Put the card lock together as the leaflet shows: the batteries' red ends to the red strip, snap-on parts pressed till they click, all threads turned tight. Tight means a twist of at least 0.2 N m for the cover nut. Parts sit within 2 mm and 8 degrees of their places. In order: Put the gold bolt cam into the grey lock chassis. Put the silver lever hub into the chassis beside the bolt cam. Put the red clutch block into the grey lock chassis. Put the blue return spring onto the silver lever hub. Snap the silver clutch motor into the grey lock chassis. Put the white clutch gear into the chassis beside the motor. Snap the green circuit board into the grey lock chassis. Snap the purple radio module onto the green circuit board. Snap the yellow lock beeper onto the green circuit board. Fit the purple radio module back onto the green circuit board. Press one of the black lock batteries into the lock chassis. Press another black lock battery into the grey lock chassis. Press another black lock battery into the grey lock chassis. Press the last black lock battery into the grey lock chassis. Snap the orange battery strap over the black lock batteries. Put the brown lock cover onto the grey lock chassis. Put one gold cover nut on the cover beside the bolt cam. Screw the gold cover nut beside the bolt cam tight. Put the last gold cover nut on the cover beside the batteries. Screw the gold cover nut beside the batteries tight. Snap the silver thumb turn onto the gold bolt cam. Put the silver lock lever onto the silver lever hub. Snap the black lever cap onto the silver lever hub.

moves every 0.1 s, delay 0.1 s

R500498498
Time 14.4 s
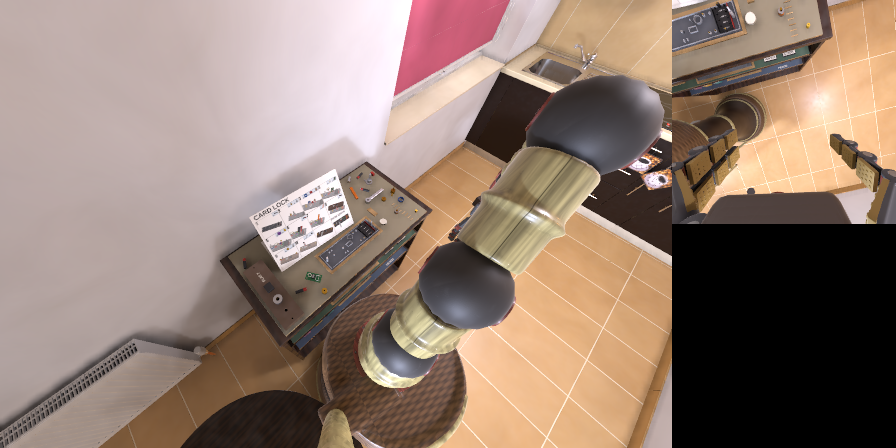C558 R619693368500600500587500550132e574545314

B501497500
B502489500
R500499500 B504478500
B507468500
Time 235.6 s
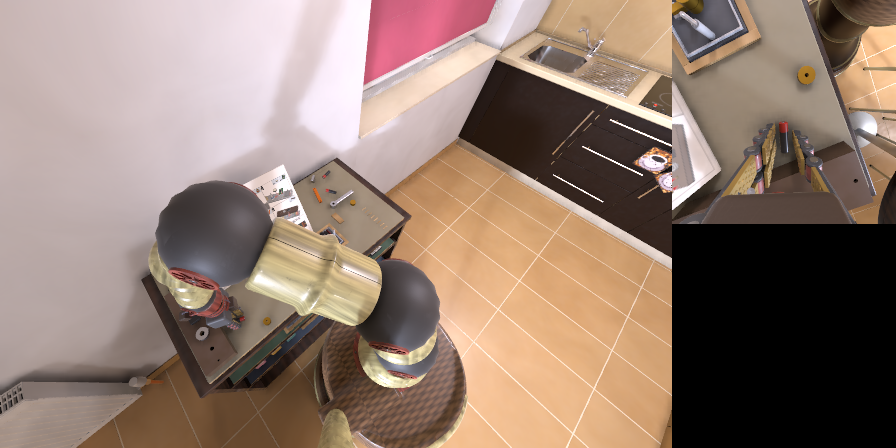C558 R422715297499600500535501406027e474555286

R501498500500500500482
hold
hold
hold
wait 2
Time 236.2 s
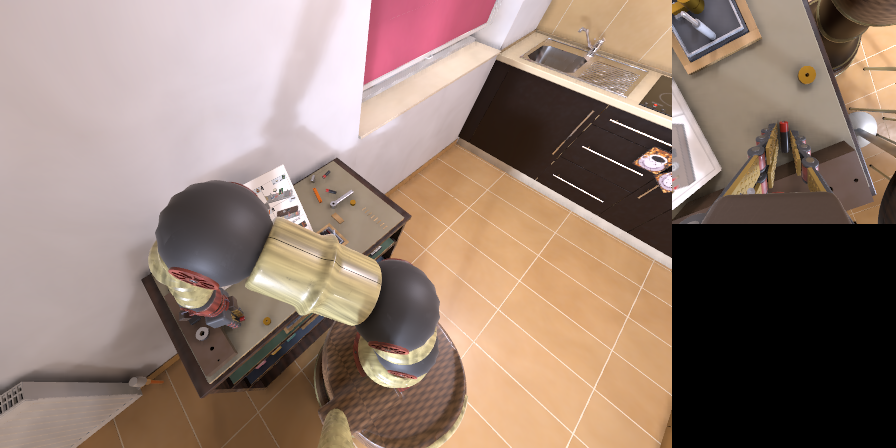C558 R422715298500600500535501406020e474555286

hold
hold
hold
hold
R502486500500499500500
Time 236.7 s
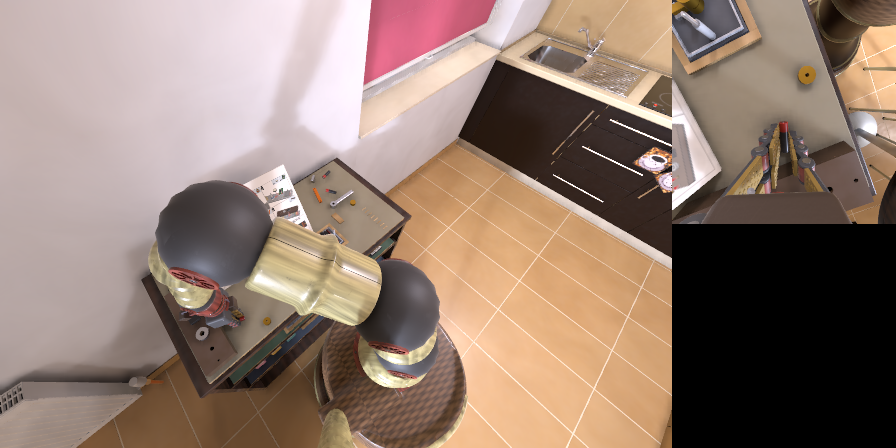C558 R422715298500600500535501406013e474555286

R504472502500498500500
R511459511500497500500
R523458522500496500500
R531465533500495500500
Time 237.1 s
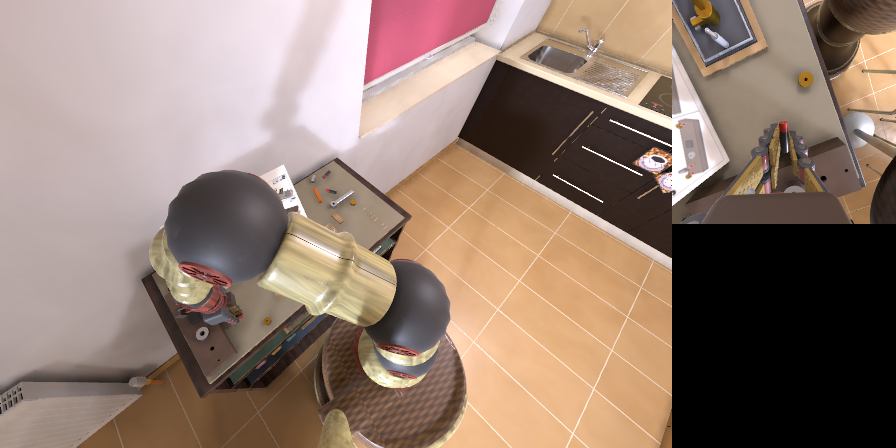C558 R423707299499600501537501407013e481550286

R538477539500495499500
R541487542500495498500
R541491543501494499500
R542492544501494499500
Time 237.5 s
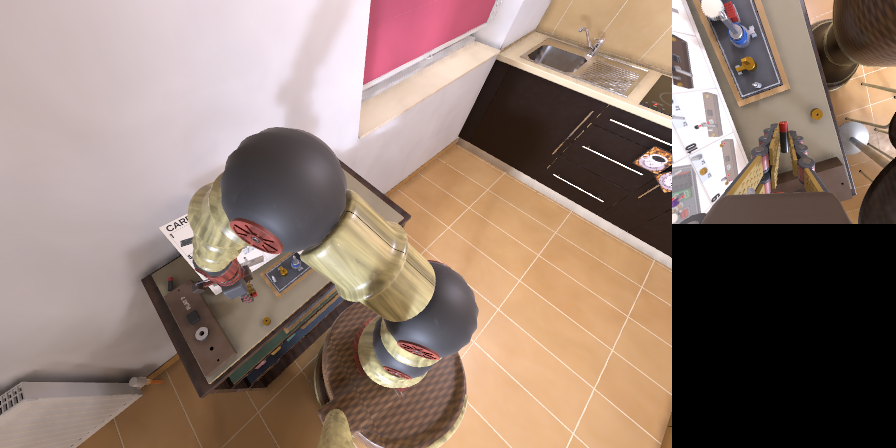C558 R436696314499600500544500410013e494542291

R543492544501495499500
R543492544501495499500
R543492543501495499500
R543492544501494499500
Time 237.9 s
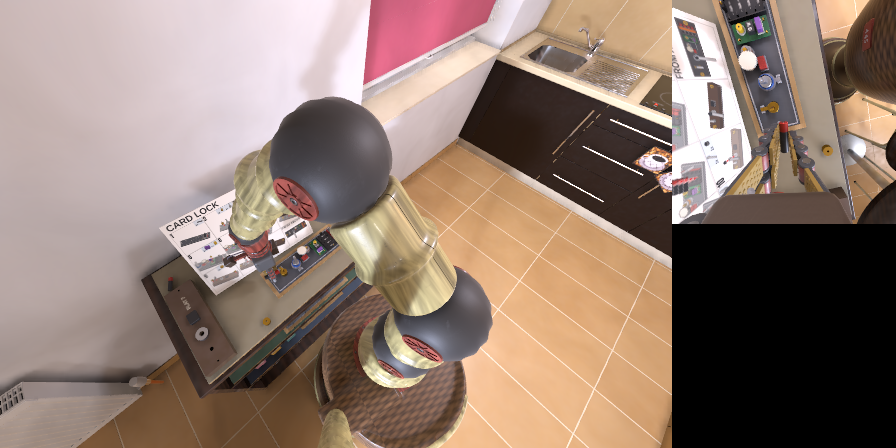C558 R452693332499600499550500414013e504539296

R543492544501494499500
R543492544501495499500
R542492544501495499500
R542493544501495499500
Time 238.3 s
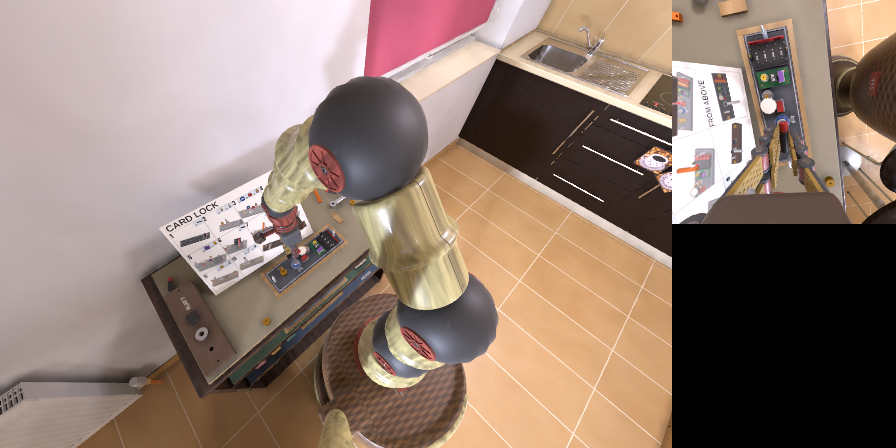C558 R468691349499600499557500418013e512538302

R542496543501495499500
R540506542501495499500
R537519538501494499500
R527534527501494499500
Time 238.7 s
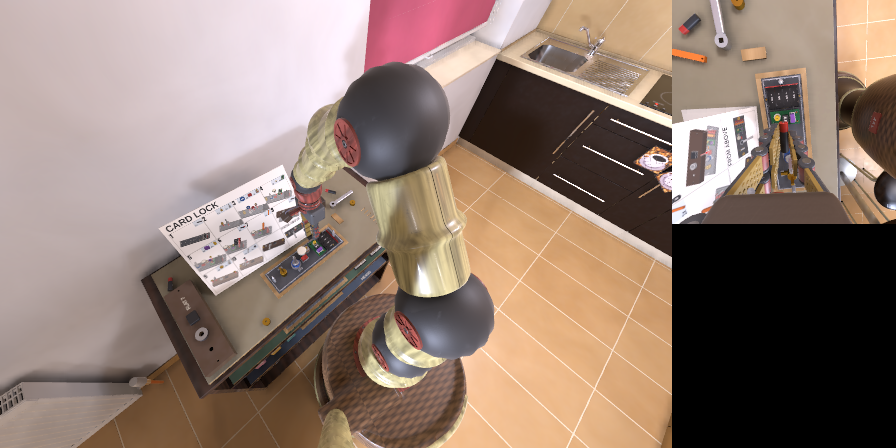C558 R484690367499600500563501422013e517539309

R516541516501495499500
R507536506
R502525502
R501512499
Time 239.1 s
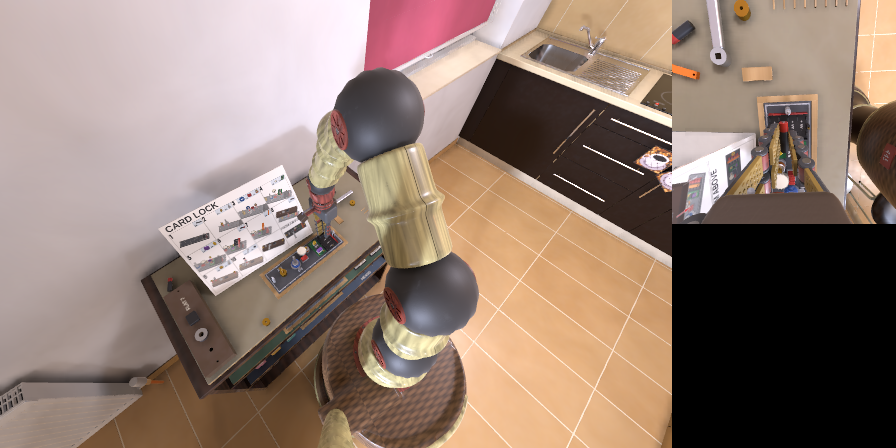C558 R491704374500600499568500426013e516547321

R501505498
hold
hold
hold
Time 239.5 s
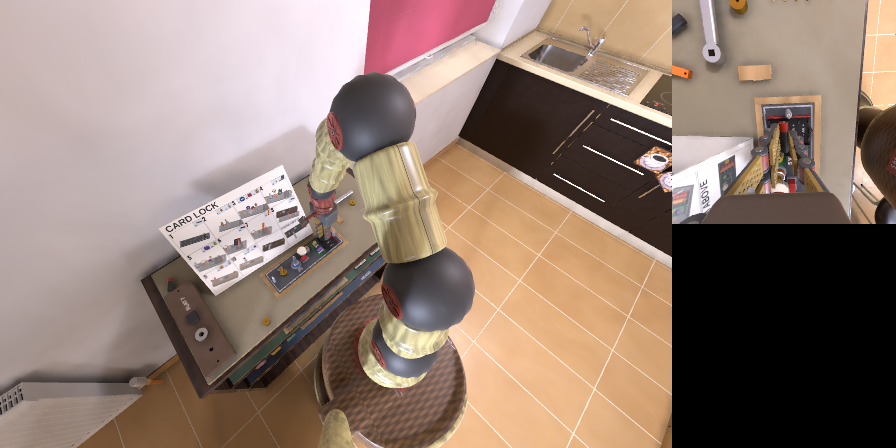C558 R492708374500600500568500426013e515549324

hold
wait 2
R500500500
R500502500
R501504499500499500500
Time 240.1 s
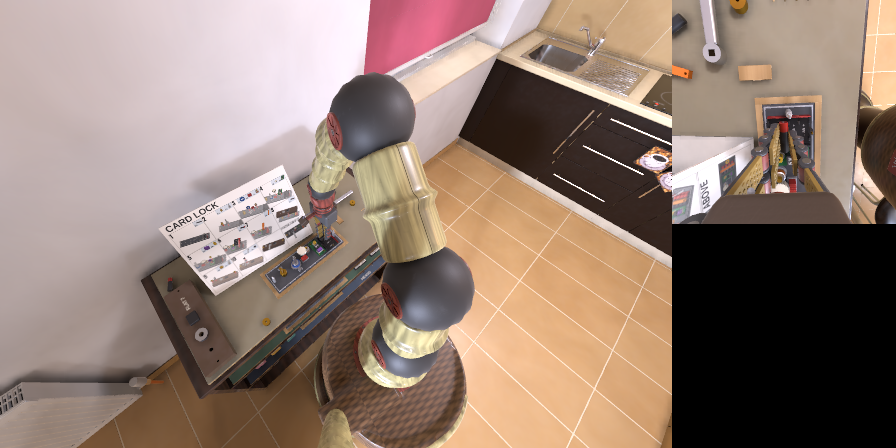C558 R491708375500600500568500426013e515549324

R501505499
R501506499
R501506499
R501504499
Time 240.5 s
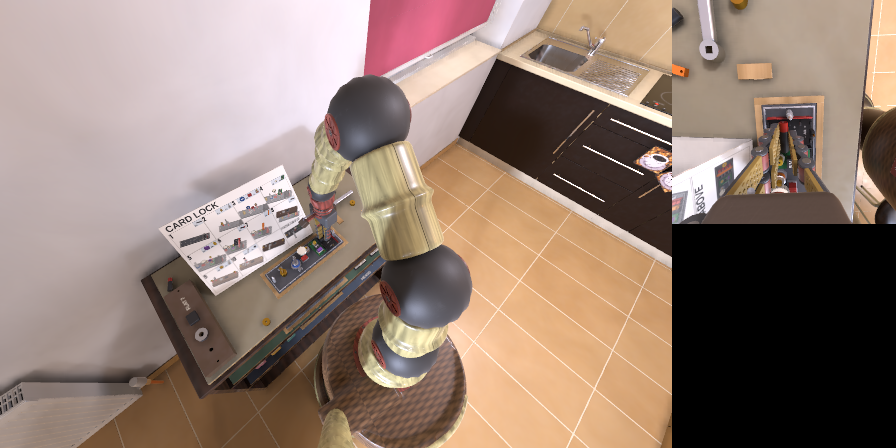C558 R491711374500600500568500427013e514551326

hold
hold
R501499499500500500510
R501499499500500500504
hold
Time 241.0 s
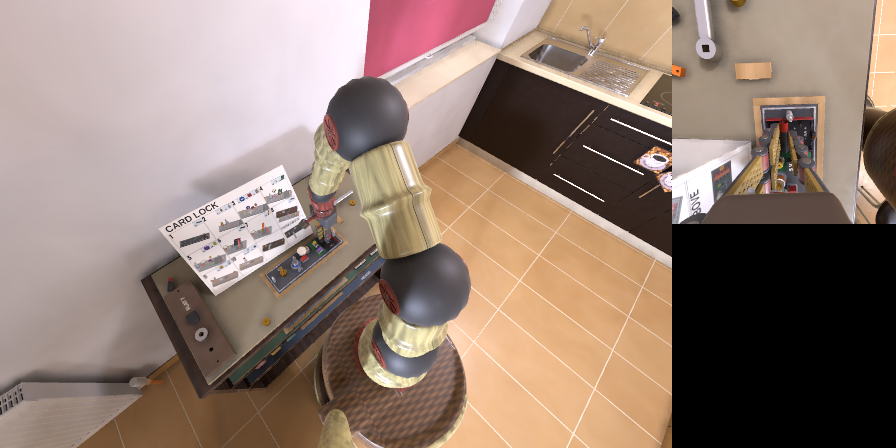C558 R491712375500600500568500427013e513552327

hold
hold
R501495500
R501491500
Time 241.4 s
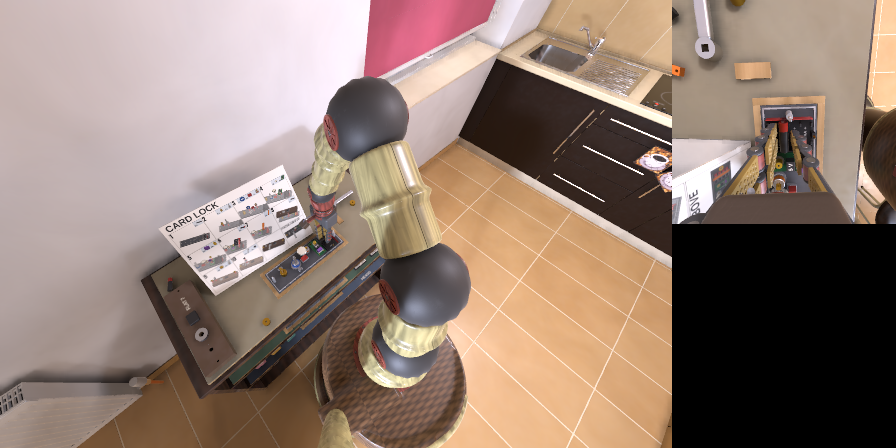C558 R491712374500600500568500427019e514552327

R500490500
R501492499
hold
hold
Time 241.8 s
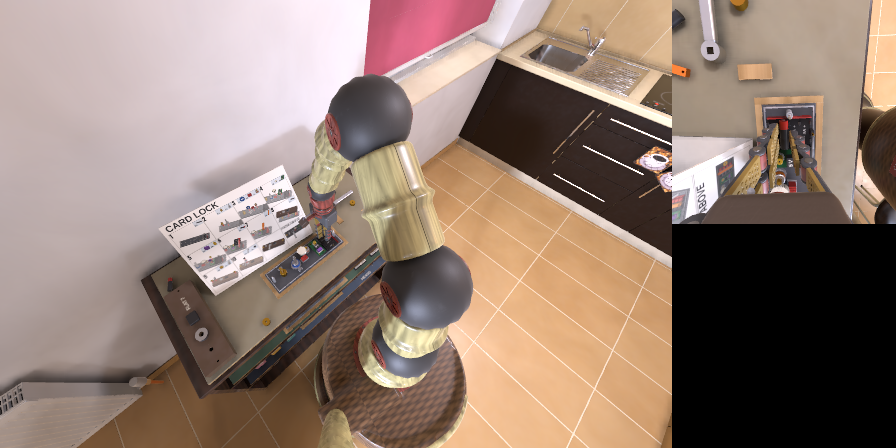C558 R491709374500600500568500427017e514550325

hold
R500499500500500500489
Re497497508
R501498499
hold
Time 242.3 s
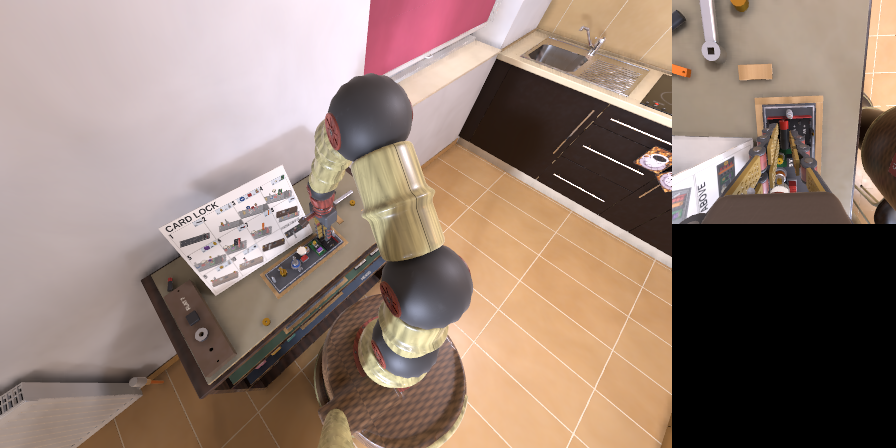C558 R491709375500600500568500427017e514550325

hold
hold
hold
hold
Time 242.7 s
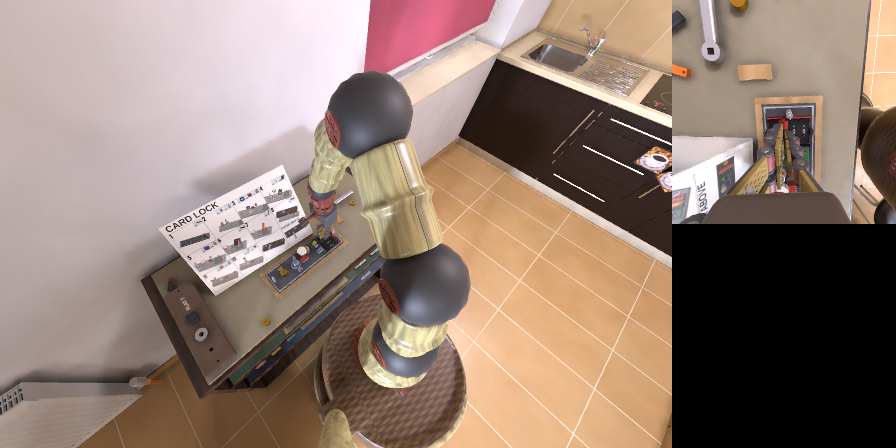C558 R491709374500600500568500427003e514549325

R500500500
R501506500
R501513499
R501516499
R501516499
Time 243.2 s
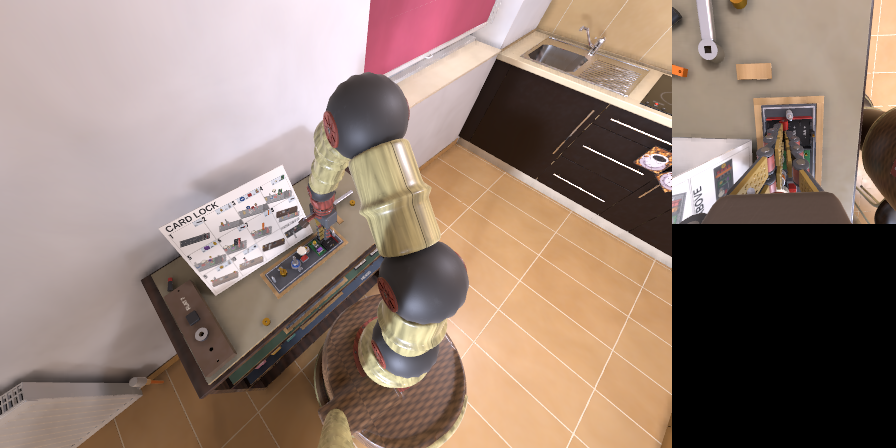C558 R491711375500600500568500427003e513551327

R501516499
R501516499
hold
hold
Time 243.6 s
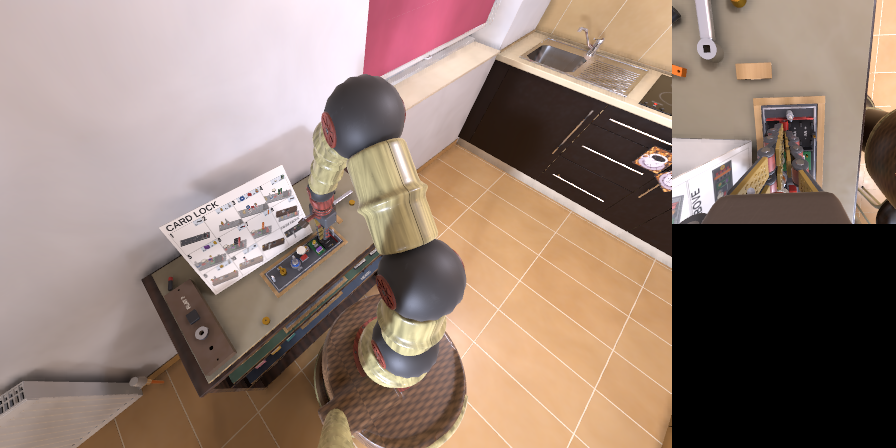C558 R490712377500600500568500427001e512552330

R501502499500500500507
R501490499
R501488499
hold
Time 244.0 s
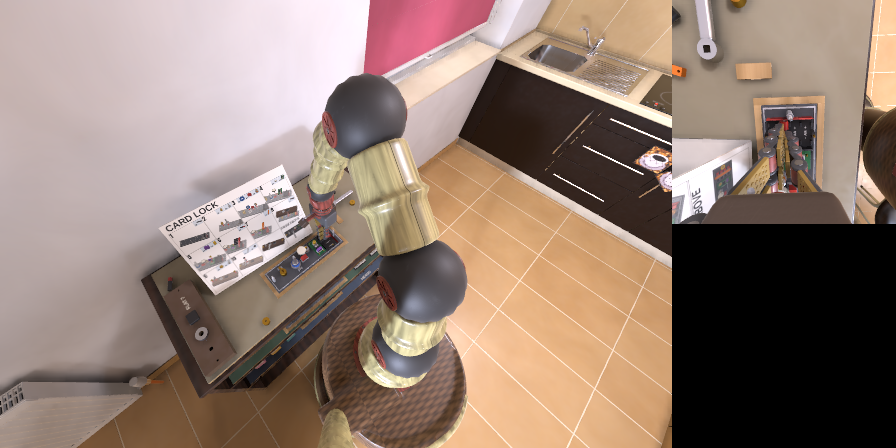C558 R491711375500600500568500427002e513551327

hold
hold
hold
hold
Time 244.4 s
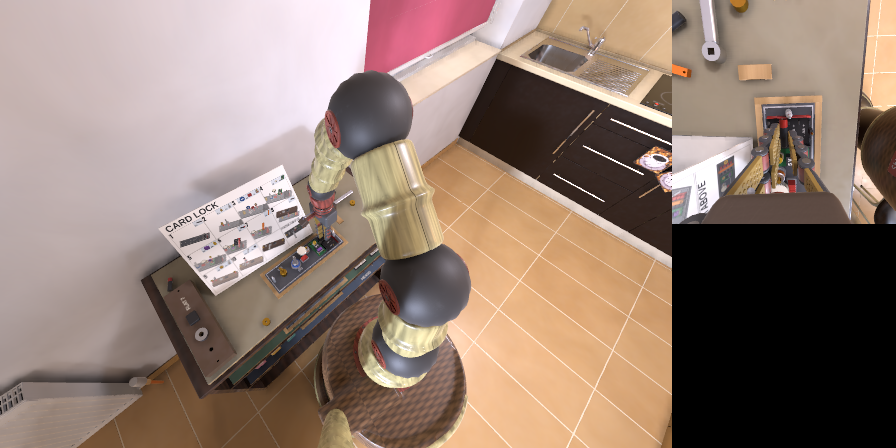C558 R491709374500600500568500427013e514549325

hold
hold
hold
hold
R500486499500501500540
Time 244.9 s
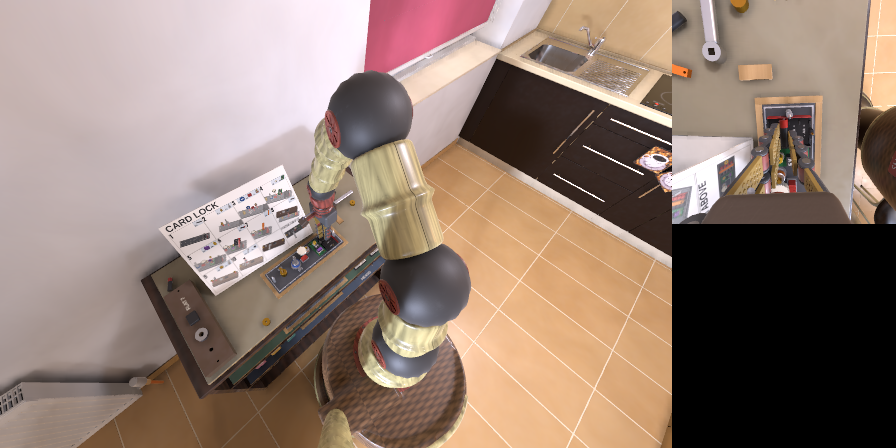C558 R491709374500600500568500427013e514549325

R498473497500502500540
R490459491500503500540
R481456481500503500540
R469464473500504500540
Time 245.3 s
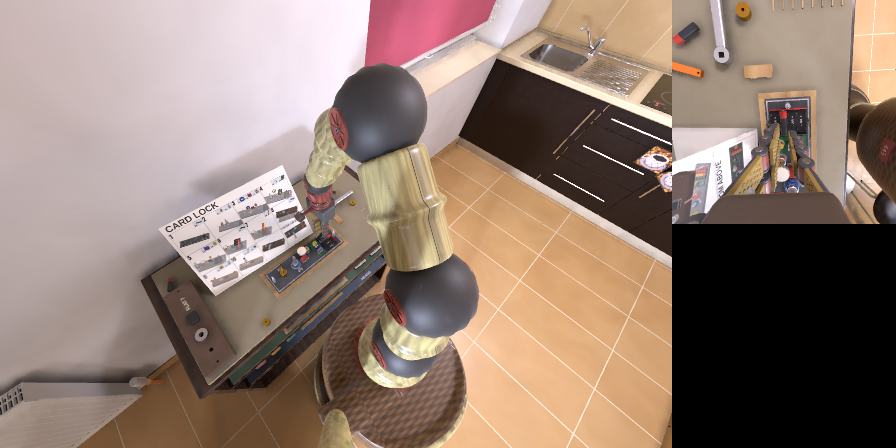C558 R489697372500600500566500425014e516544318

R461479465500504500540
R456491462499504500500
R455497461499504500500e480497488
R455499461499504501500e479499489
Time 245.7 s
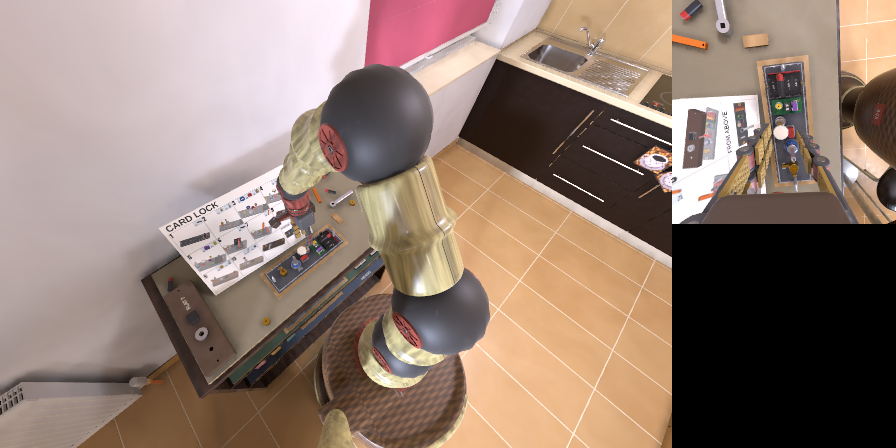C558 R473690359501600501562500421045e513539307

R455499460499504501500e479500489
R456499460499504501500
R456499460499504501500
R455499460499504502500
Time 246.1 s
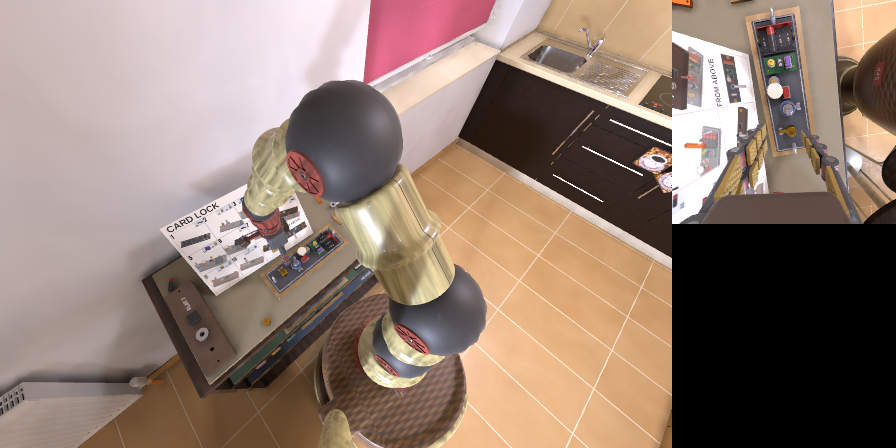C558 R457690345501600501558500418056e506539301

R455499460499504502500
R455499460499504501500
R455499460499504501500
R455499460499504501500
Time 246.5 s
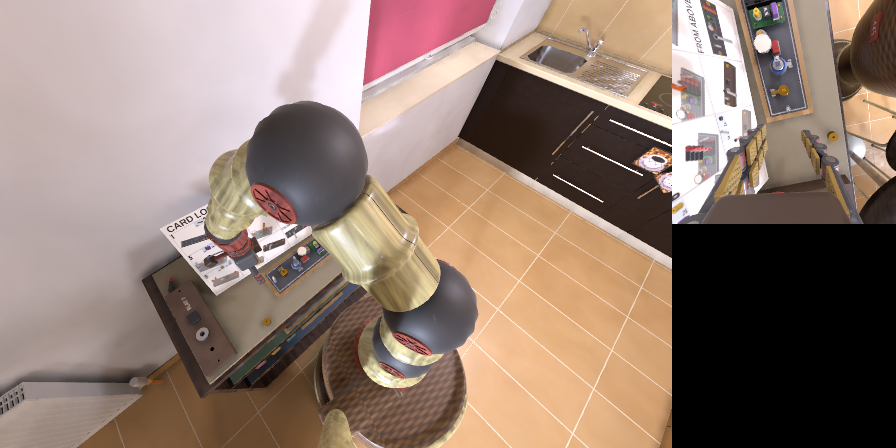C558 R437690327501600501553500415056e498540295

R456500461500504501500
R455500462500504501500
R453500464499504501500
R450501469499504501500
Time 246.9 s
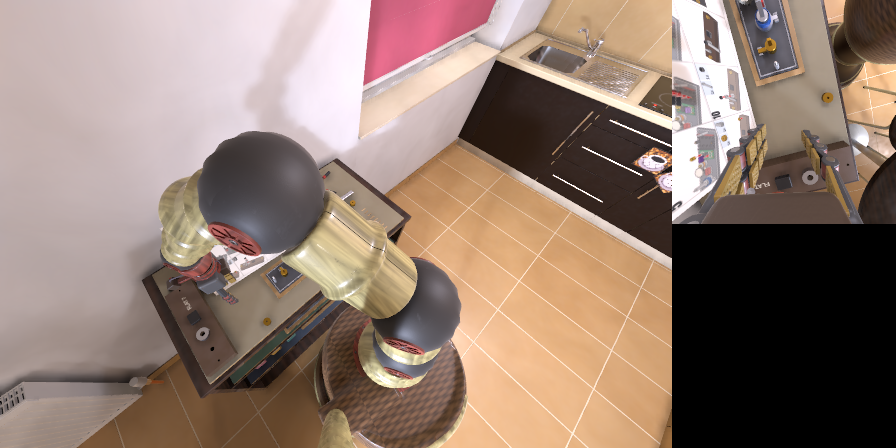C558 R419691312501600501548501412056e488544290

R447503476499504501500
R444506487499504501500
R443507498499504502500
R445509510499504501500
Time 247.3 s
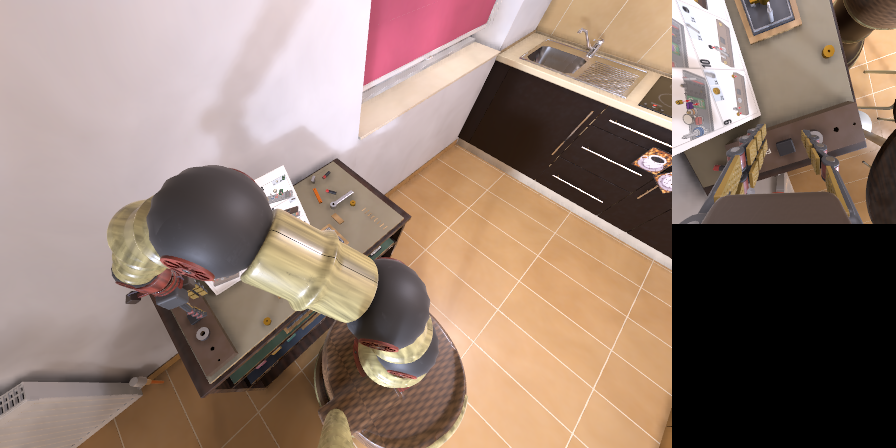C558 R400692304501600501543500410056e475551287

R447510519500504501500
R450512527500504501500
R452512532500504502500
R454512535500504502500
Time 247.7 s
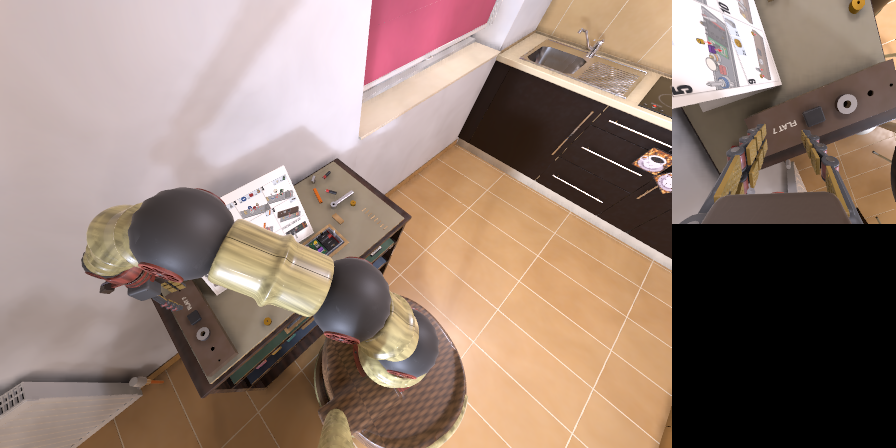C558 R376697312501600500538499407056e461563291

R456514534500504502500
R461519531501504501500
R467523526501504501500
R479522517
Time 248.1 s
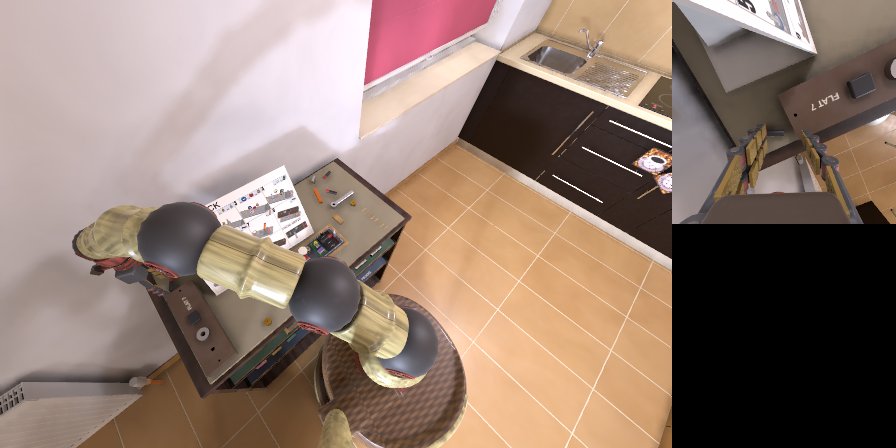C558 R359704324501600500532499405056e449580298

R490518509500502502500
R498509503
R501502501
hold
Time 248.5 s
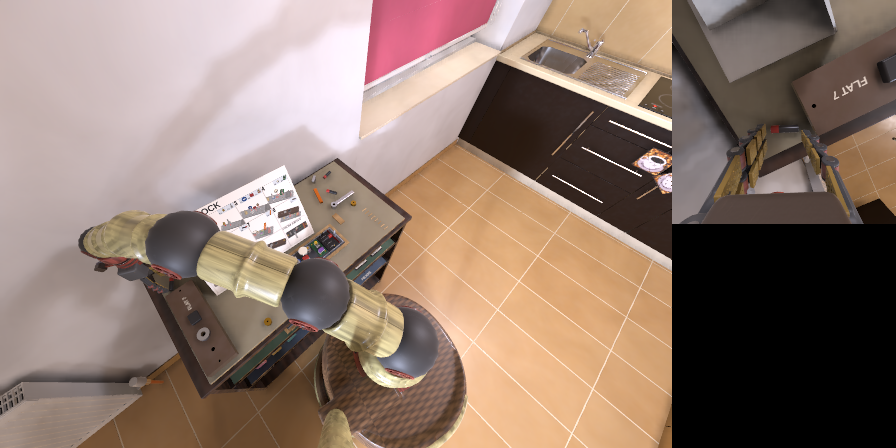C558 R354711327500600499530499405056e444590301

hold
hold
hold
hold
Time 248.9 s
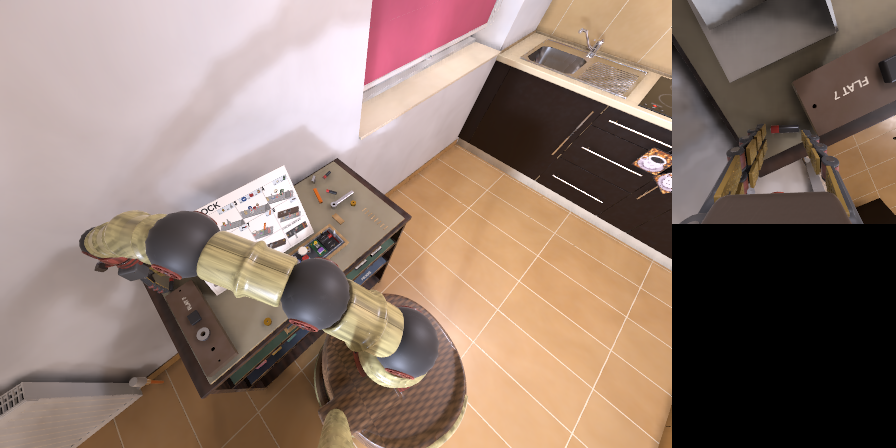C558 R354711328500600500530500405056e444590301

R503497499
hold
hold
hold
R500502499
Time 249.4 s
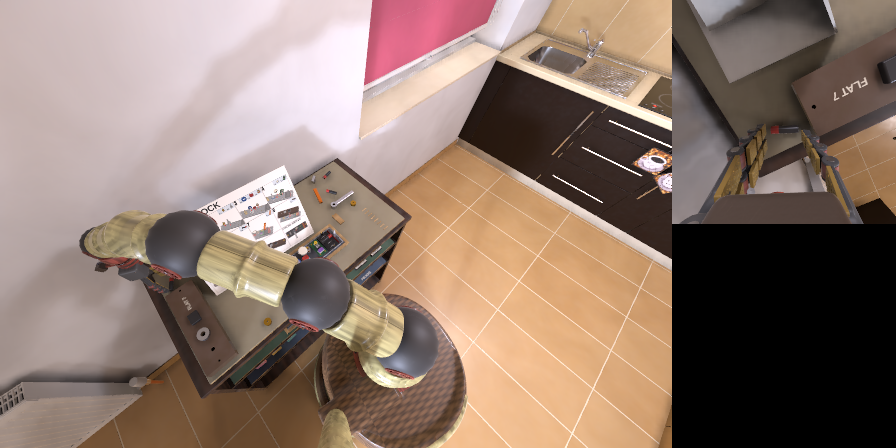C558 R354711328500600500530500405056e444590301

R499506498501500500500
R500509498
R501507499
R502505500
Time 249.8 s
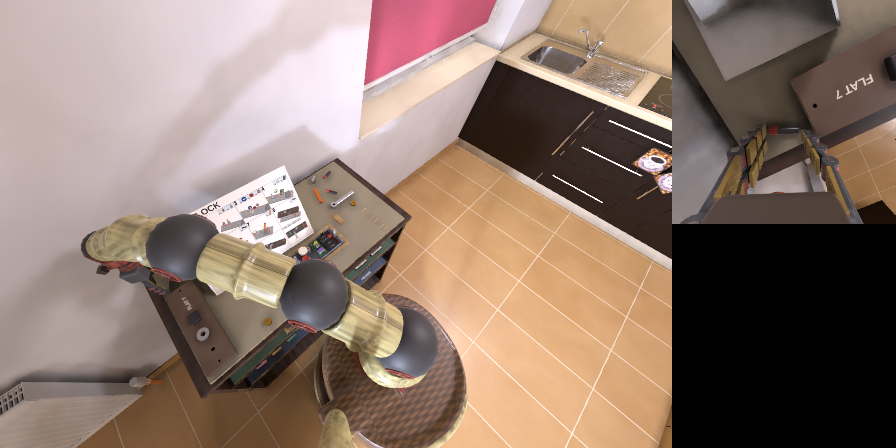C558 R354714327500600500530500405056e443592301

R502504500
hold
hold
hold
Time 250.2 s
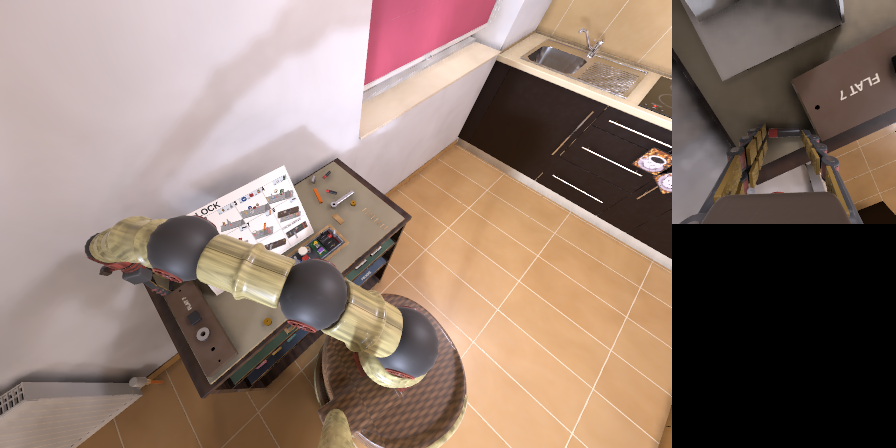C558 R354716327500600500530500405056e443593301

R502498499500500500488
hold
hold
R501498500
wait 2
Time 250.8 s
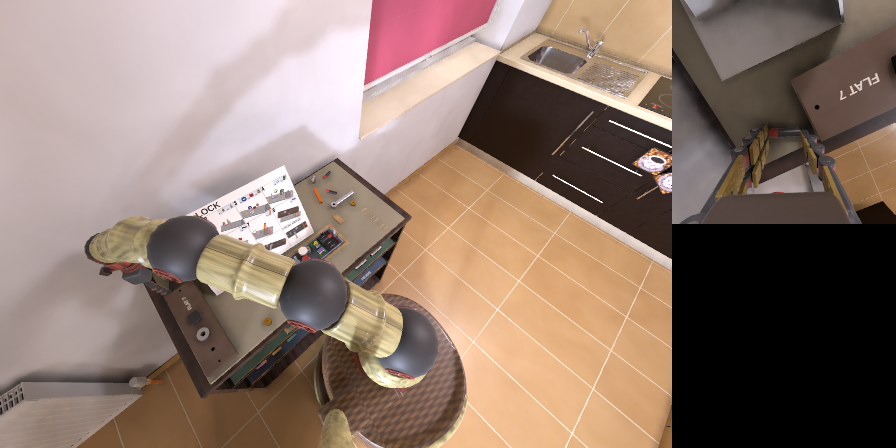C558 R354716327500600500530500405050e443593301

hold
hold
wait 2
R502486499500501500500
R503472499500503500500
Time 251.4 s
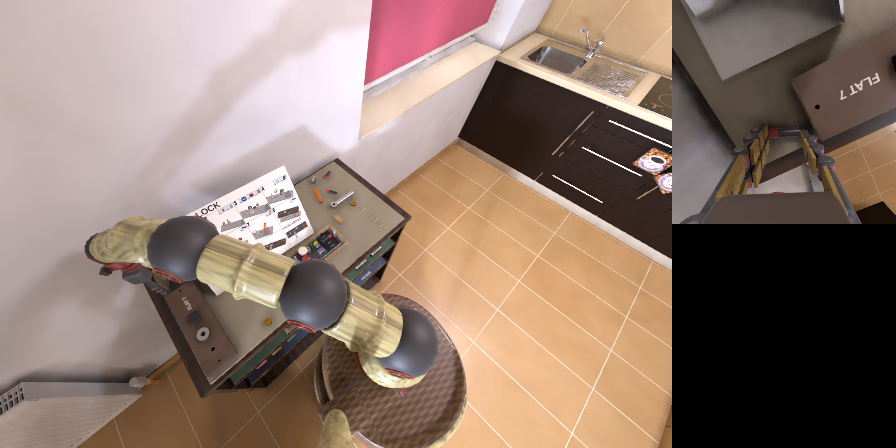C558 R354716327500600500530500405049e443593301

R505454498500506500500
R511446495500509500500
R520445490500510500500
R530452486500510500500
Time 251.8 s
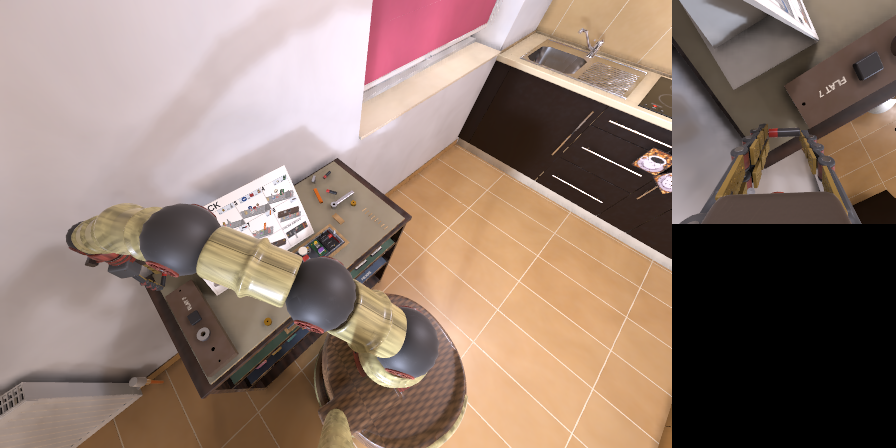C558 R356699326499600501521501402049e447583300

R541467481500511499500
R548481477500511499500
R554493477499510499500
R556497480499510499500
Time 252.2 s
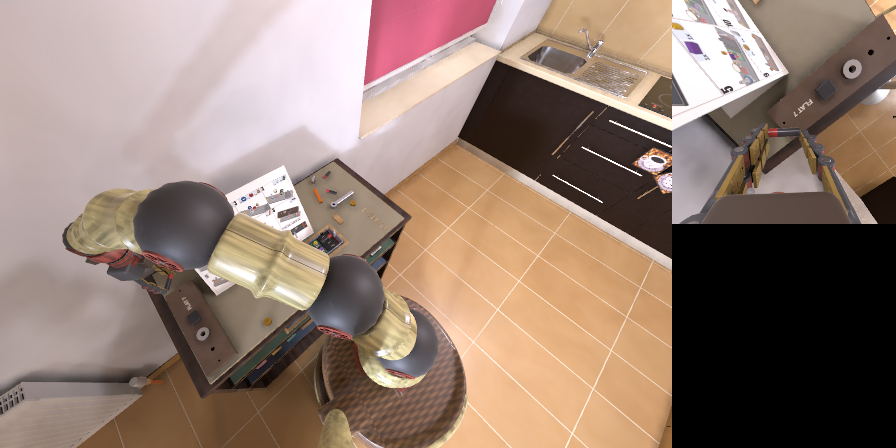C558 R373687318499600501506501400049e459565295

R559499486499508499500
R560501492500506499500
R560502500500505499500
R558502508500505499500
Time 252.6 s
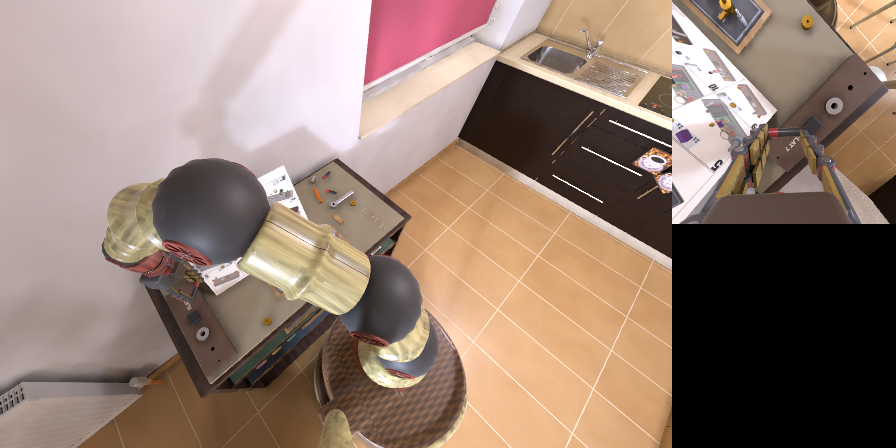C558 R396688314499600501496501400049e473552291

R556503517500507499500
R554503524500509499500
R551504530500510499500
R548504533500511500500
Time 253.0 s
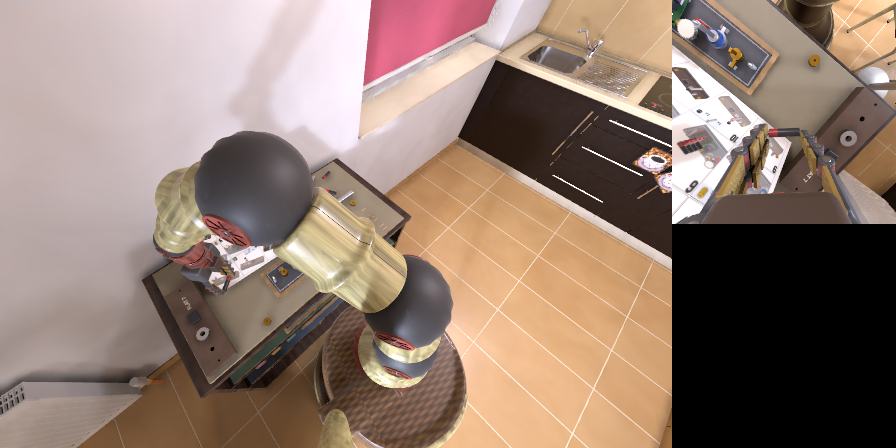C558 R415689320499600500487500401049e485546293

R547505535500512500500
R548505536501513499500
R547504537501513499500
R547504537501513499500
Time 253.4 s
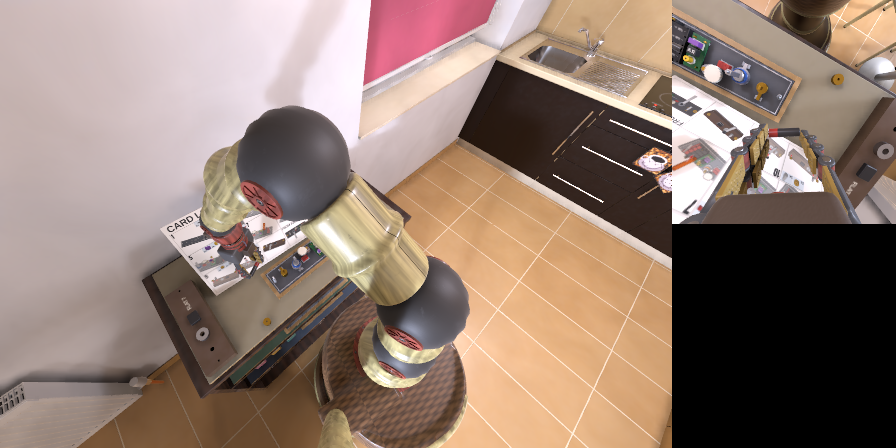C558 R436692336499600500468500405049e494544299

R547505537501514499500
R547505537501514499500
R546505537501514500500
R546504538501513500500
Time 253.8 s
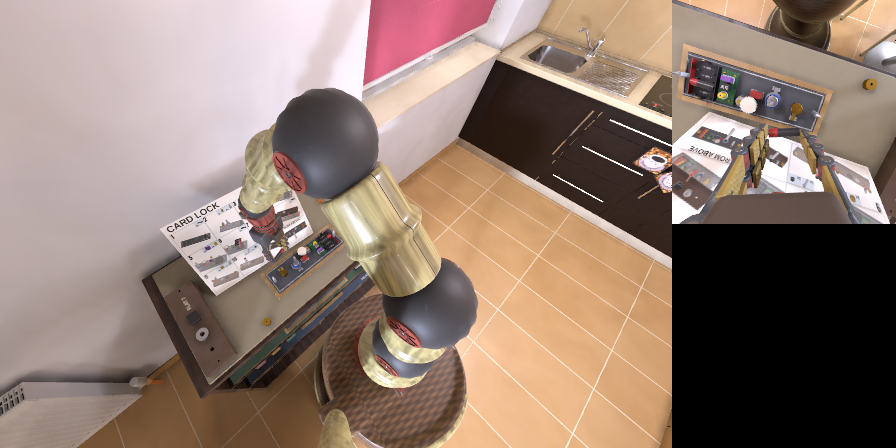C558 R452694349500600500453500412049e501543305

R547505537501512499500
R547505537501511499500
R547506537501510499500
R545508537501510499500
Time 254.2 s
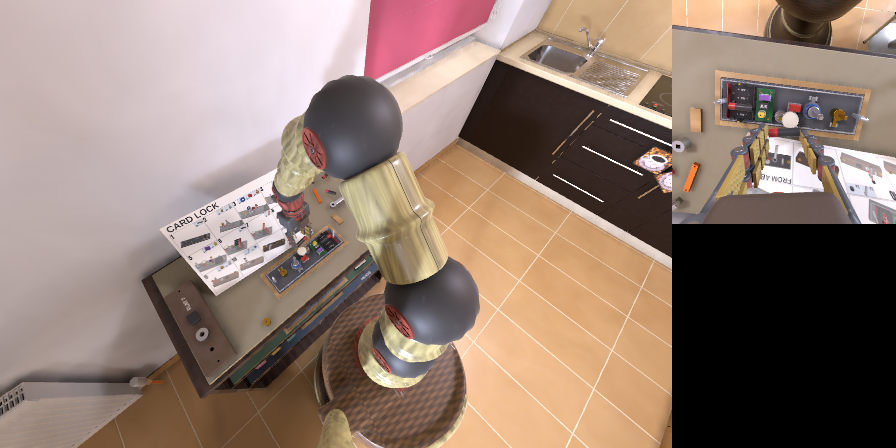C558 R472697365499600500437499423049e508544313

R541514533501510499500
R534520528500509499500
R521521517501506499500
R509517508
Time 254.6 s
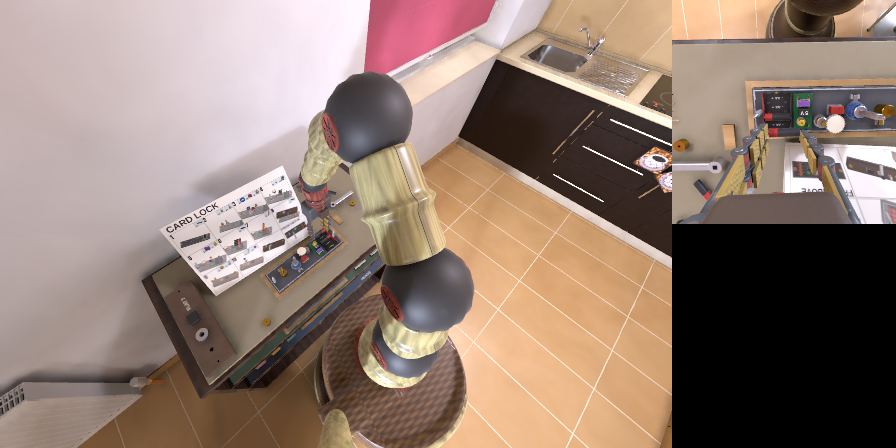C558 R485703377499600500428499431049e513548322

R502510501
R500503499500500500500
R500499500
hold
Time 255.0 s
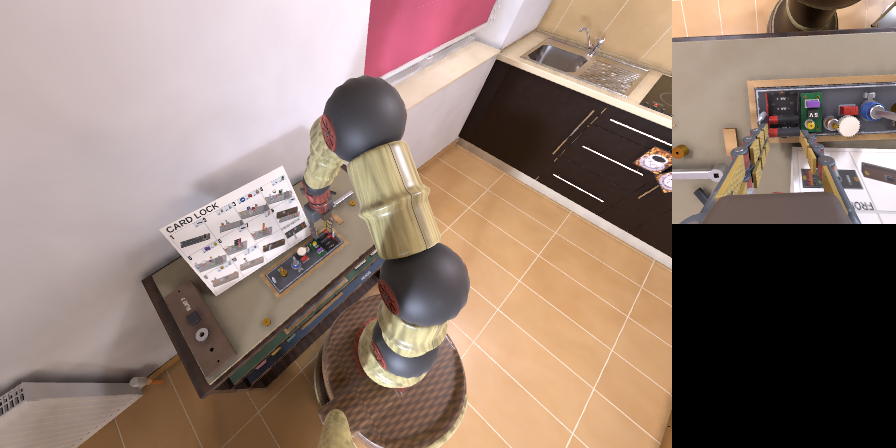C558 R488708379500600500426500432049e513551326

hold
R501499500
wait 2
R501499499
R500501499
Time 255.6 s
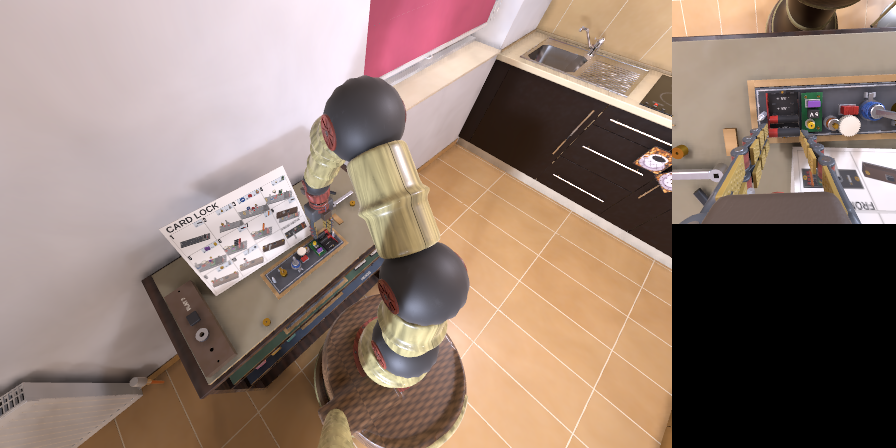C558 R488708379500600500426500432049e513551326

R500504500
R501507500
R501507500
R501506499
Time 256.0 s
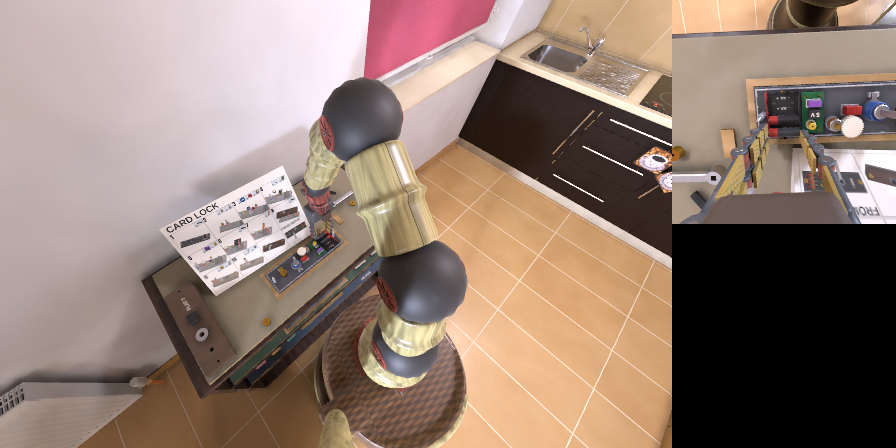C558 R488711379500600500426500432049e512553328

R501503499
hold
hold
R501500499500501500510
R501500499500501500505
